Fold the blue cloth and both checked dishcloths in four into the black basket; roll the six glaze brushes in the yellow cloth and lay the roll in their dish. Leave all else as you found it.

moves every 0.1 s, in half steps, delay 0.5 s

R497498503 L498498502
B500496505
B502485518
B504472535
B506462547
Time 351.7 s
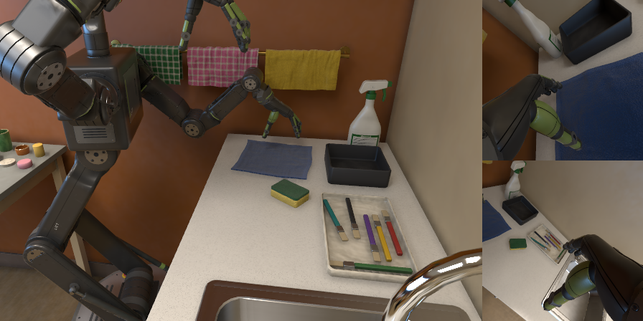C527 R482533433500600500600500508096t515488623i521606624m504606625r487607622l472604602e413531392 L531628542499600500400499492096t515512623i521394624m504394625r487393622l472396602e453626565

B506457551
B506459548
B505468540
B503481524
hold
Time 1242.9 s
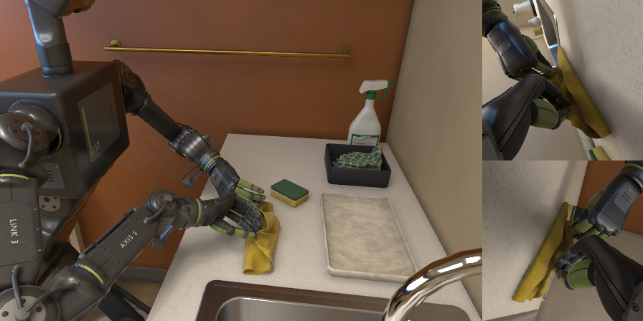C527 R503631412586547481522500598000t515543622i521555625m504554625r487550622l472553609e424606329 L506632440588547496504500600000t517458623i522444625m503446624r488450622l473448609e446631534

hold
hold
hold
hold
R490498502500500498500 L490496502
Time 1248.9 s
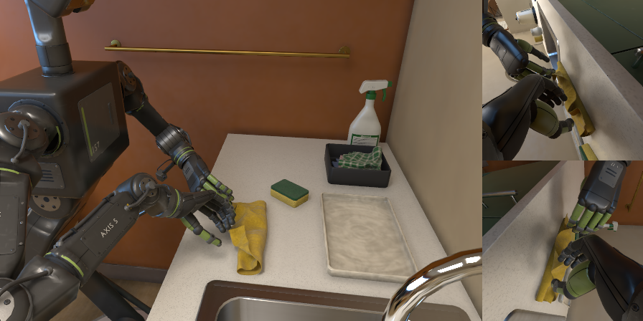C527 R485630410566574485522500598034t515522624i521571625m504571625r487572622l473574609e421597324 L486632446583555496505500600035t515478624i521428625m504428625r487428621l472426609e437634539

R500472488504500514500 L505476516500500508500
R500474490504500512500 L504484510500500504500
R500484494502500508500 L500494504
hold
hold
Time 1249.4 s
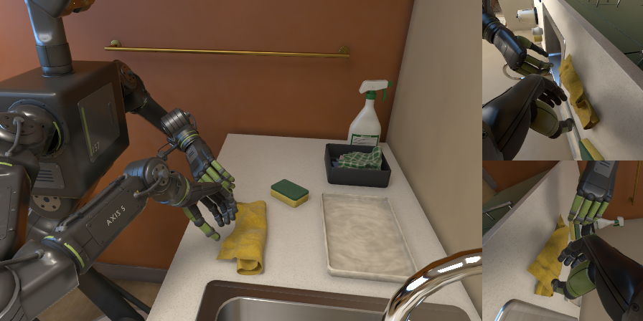C527 R485623407553584488522500598034t515522624i521571625m504571625r487572622l473574609e422589322 L486625450576564496505500600035t515478624i521428625m504428625r487428621l472426609e444629540

hold
hold
hold
R498500504
hold
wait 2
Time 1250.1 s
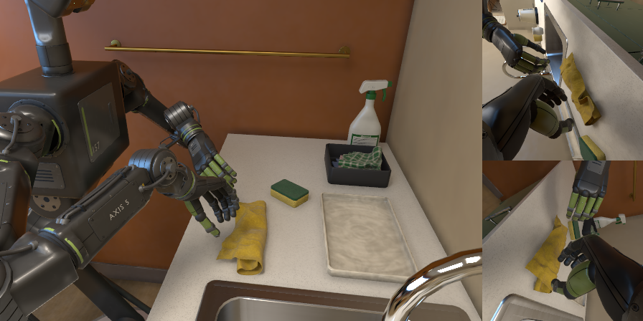C527 R485619405546588490522500598034t515522624i521571625m504571625r487572622l473574609e422585321 L487623451574567496505500600035t515478624i521428625m504428625r487428621l472426609e447626541

B500500505
B500500519
B500500537
B500500549
B500500550
B500500541
B500500524
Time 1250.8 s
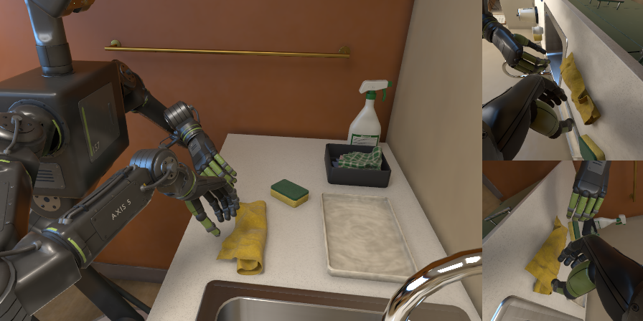C527 R485620406546588491521500598034t515522624i521571625m504571625r487572622l473574609e423585321 L487623452575567497503500600035t515478624i521428625m504428625r487428621l472426609e446626541

hold
hold
hold
hold
hold
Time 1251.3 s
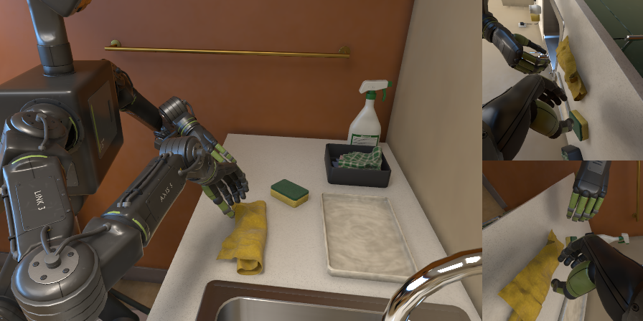C527 R491620423547588498505500600034t515522624i521571625m504571625r487572622l473574609e443585328 L485623468574567509487501599035t515478624i521428625m504428625r487428621l472426609e431626549

R502498502503512503500t500494500i500507500m500507500r500507500l500507500 L503496507
R503498505507524506500t500482500i500519500m500518500r500518500l500515500 L508494512498500502500
R503498505509528506500t500471500i500529500m500528500r500529500l500522496 L511494515497500503500
R505498503509530506500t500474499i500526498m500525500r500526500l501518495 L511494517
R505500503509530508500t500483498i500515498m500517500r500516499l500514493 L509492516498498502500
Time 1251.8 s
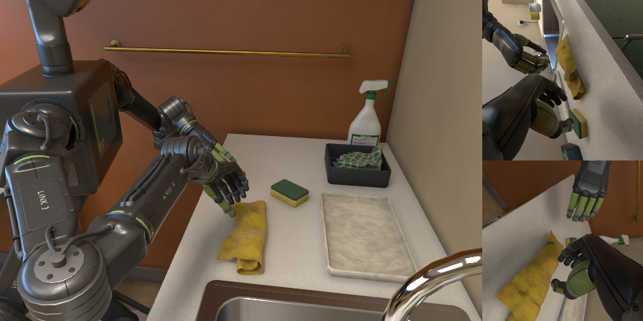C527 R491620423547588498504500600034t515522624i521571625m504571625r487572622l473574609e445585329 L485623468574567510487500599035t515478624i521428625m504428625r487428621l472426609e430626549

R503500505509528508500i500506499 L509492514498498502500
R503500503509528506500 L511494515498498502500
R505498503509528506500l500501500 L511494515498500502500
R505498503509528506500l500501500 L510494512497500503500
R503500503509528506500 L509494514
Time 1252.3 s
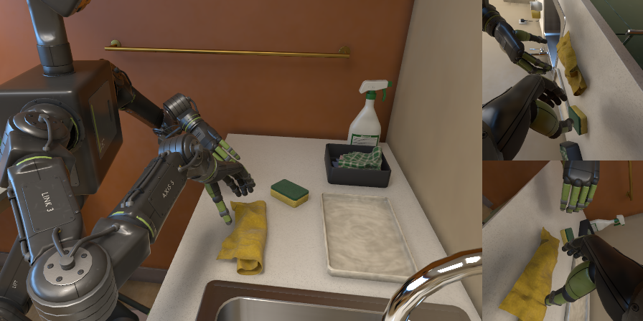C527 R493620423541591494527494596095t515492624i521602625m504601625r487603622l473597606e446587330 L488622472573568509487502599035t515478624i521428625m504428625r487428621l472426609e430624552

R503500503508528508500 L509494514500498502500
R506498501507528508500 L510494512
R505498503507528506500 L510494512498500502500
R503500503509530506500 L509492514497500503500
R503500503509530506500 L509492514
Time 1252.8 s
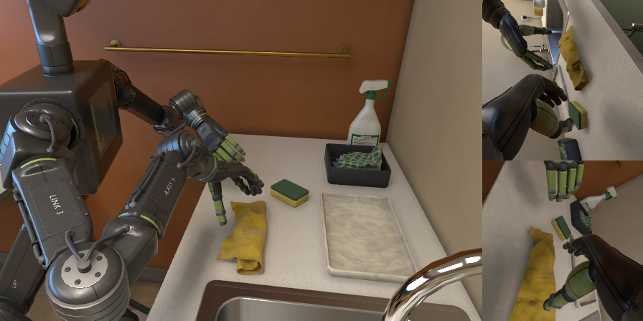C527 R494620424534594493550489586096t515488623i521606624m504606626r487606621l472605602e449591333 L491621475571570508486504599035t515478624i521428625m504428625r487428621l472426609e429621555

R504500501509528506500 L511494515498498502500
R506500501508528508500 L511494515
R506500501507528508500 L510494512498500502500
R504498501507528506500 L510494512497500503500
R503498503509528506500e515504516 L509494514
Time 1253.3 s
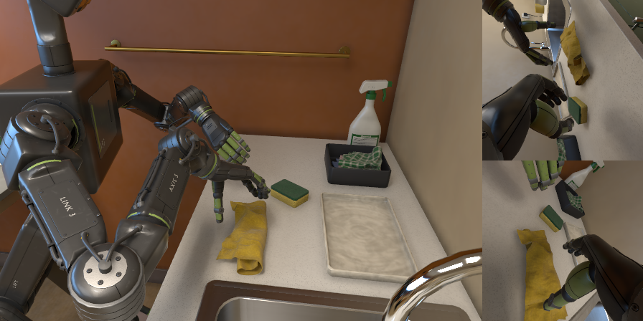C527 R496621424524597493574487565096t515488623i521606624m504606626r487606621l472604602e453594338 L494619479569572507484505599035t515478624i521428625m504428625r487428621l472426609e429619558

R504500501508528508500 L509492514498500502500
R504500501508528508500 L510494512498498502500
R506500501509528506500 L510494512500498502500
R506500501509528506500 L510492512500500502500
R504500501508528508500 L510494512497500503500
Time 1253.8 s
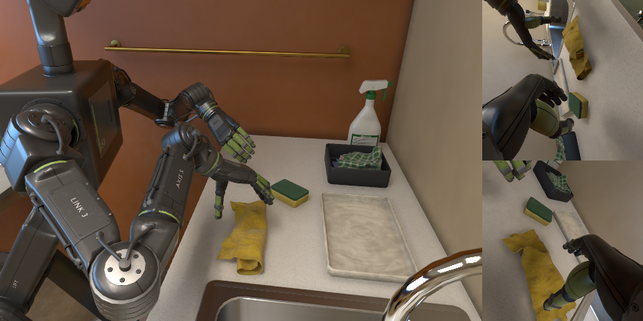C527 R497621425515599495590488542096t515488623i521606624m504606626r487606621l472604602e457598343 L498618483567574506484507598035t515478624i521428625m504428625r487428621l472426609e429616560

R504500501507528508500 L510494512
R504500501507528506500 L509494514498498502500
R504498501507526506500 L510494512
R500498500505516505500 L505494507
R498498500 L500496502500500500500
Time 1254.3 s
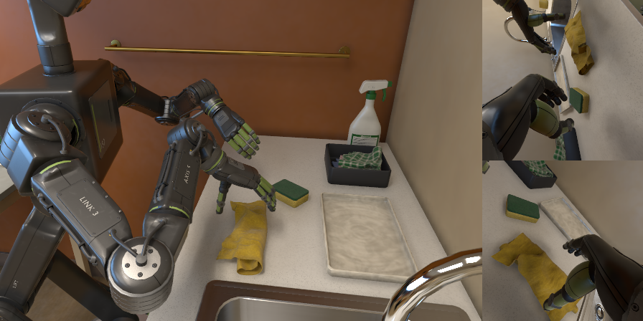C527 R499622425508600501599492515096t515488623i521606624m504606626r487606621l472604602e460600348 L501617486566575506483508598035t515478624i521428625m504428625r487428621l472426609e429614562

hold
R498498500500500498500
hold
hold
hold
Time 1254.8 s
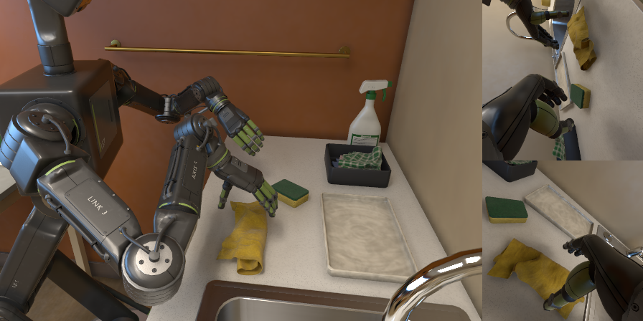C527 R500622426502600506600498494096t515488623i521606624m504606626r487606621l472604602e463603353 L504616489565576505482509598035t515478624i521428625m504428625r487428621l472426609e429612563

hold
R498498498 L498498498
R499498496
L498498498
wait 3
R504508501t500506502i500495502m500495500r500495500l500496502
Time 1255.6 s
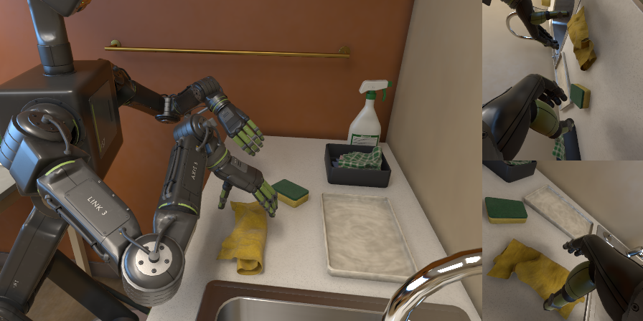C527 R500622426503600506600497494096t515488623i521606624m504606626r487606621l472604602e463603353 L504616489565576505482509598035t515478624i521428625m504428625r487428621l472426609e429613563

R508520502
R510524502i500495501r500495500l500497502
R508524502t500504501i500499500m500501500
R506524501t500510502i500497501m500499500
R504524501t500501500i500499500m500499500
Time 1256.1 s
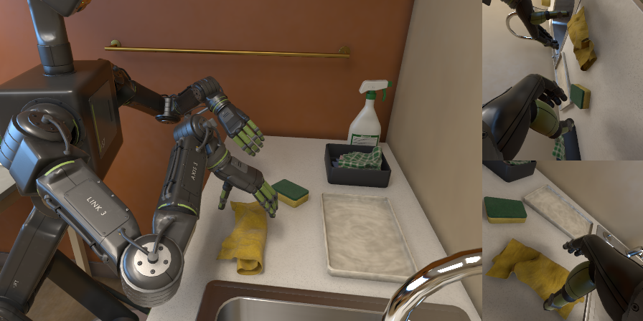C527 R500622426503600506600497494096t515488623i521606624m504606626r487606621l472604602e463603353 L504616489565576505482509598035t515478624i521428625m504428625r487428621l472426609e429613563

R500524500t500508501i500494501m500496500
R500524500t500515501i500490501m500495500
R500526500t501520502i500492501m500494501
R500524500t500492499i500511498m500501500
R498514500t500482498i500515497
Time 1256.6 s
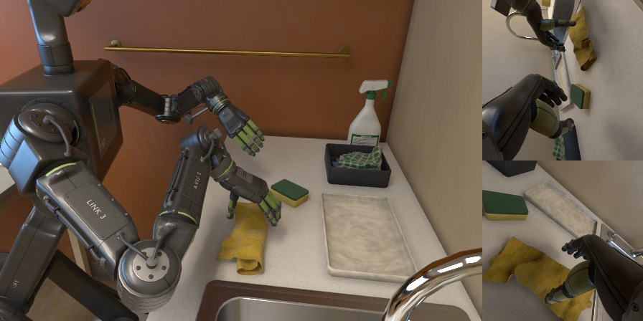C527 R503629426503600506600497494087t515499626i521600626m504601626r487600621l472600605e461605353 L504616489565576505482509598035t515478624i521428625m504428625r487428621l472426609e429613563

Ri500513497
Rt500493498i500507498
hold
Rt500500499i500501499r500499500l500499500
R500500498i500500499
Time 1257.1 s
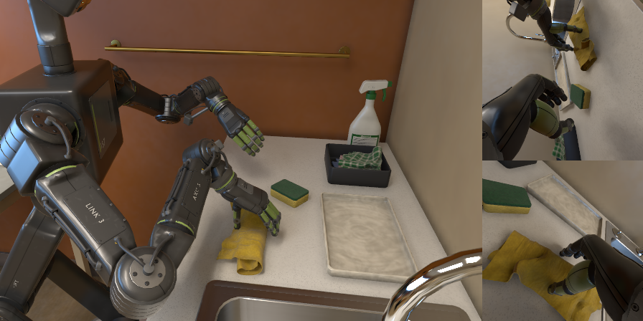C527 R504636426503600506600497494073t515506627i521592628m504597626r487600621l472600605e459608352 L504616489565576505482509598035t515478624i521428625m504428625r487428621l472426609e429613563

R500504498
R500506498e502494498
R500504500e502494498
R500502500
R500504500t500504501i500507498m500499500
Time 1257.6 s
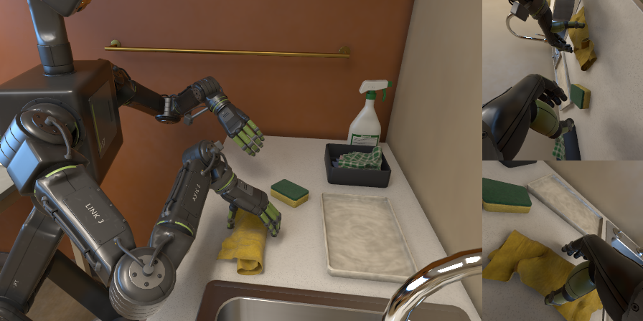C527 R504637426503600506600497494088t515495624i521597627m504599626r487600621l472599605e458609352 L504616489565576505482509598035t515478624i521428625m504428625r487428621l472426609e429613563

R498506498t500509502i500505499m500498500
R498506498t500499500i501503498m500499500
R498504500
R498504500t500497499i500501499r500497500l500499501
R498504500t500498500i500501500m500501500r500499500l500498501
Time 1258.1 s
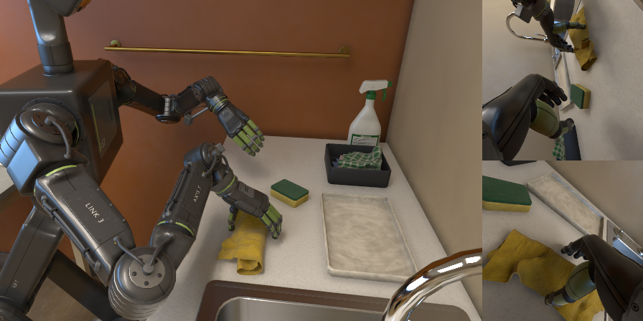C527 R504638426503600506600497494087t515495624i520595627m504599626r487599621l472599605e458608352 L504616489565576505482509598035t515478624i521428625m504428625r487428621l472426609e429613563

R498506500t500499500r500501500l500499501
R498506500i500499500l500501500
R498504500r500501500
R498504500
R498506500
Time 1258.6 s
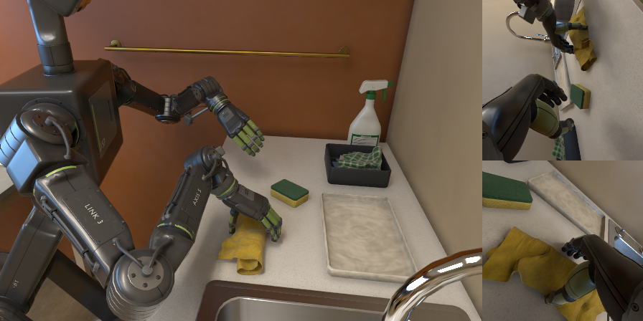C527 R504640426503600506600497494087t515496624i521599625m504598625r487598621l472599605e458609352 L504616489565576505482509598035t515478624i521428625m504428625r487428621l472426609e429613563

R498498500
hold
Rt500501500
hold
hold
hold
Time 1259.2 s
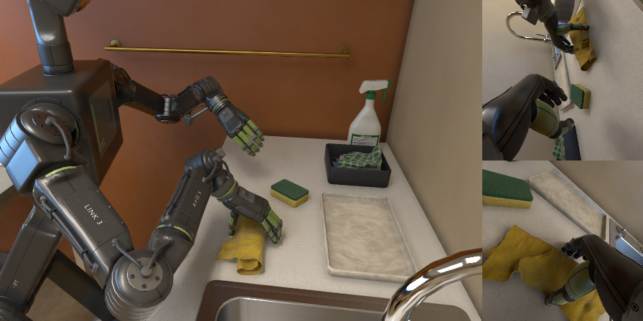C527 R504641426503600506600497494089t515494624i521598625m504598626r487599621l472598606e457609352 L503616489565576505482509598035t515478624i521428625m504428625r487428621l472426609e429613563

R496498499500500500500t500502500i500499500r500494500l500497501
R496500499t500508501i500496501m500498500
R494500499t500504500i500496500m500496500r500497500l500499500
R494500499t500506501i500497500m500498500r500498500l499501500
R494500499t500502500i500497500m500496500r500499500
R494500501t500505500i500499500m500499500r500497500l499500500
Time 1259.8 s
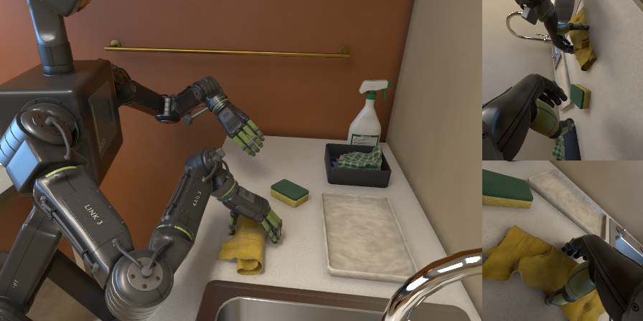C527 R504641426503600506600497494088t515495624i521598625m504599625r487599621l472598606e457610352 L504616489565576505482509598035t515478624i521428625m504428625r487428621l472426609e429613563

R494500501t500510501i500497501m500498500
R494500501t501517500i500493501m500496500r500497500l500498501
R494502499t501521499i500491500m500494499
R494502499i500492500m500495500r500498500l500498501
R494502499t501516498i500491499m500492500r500493500l500494501
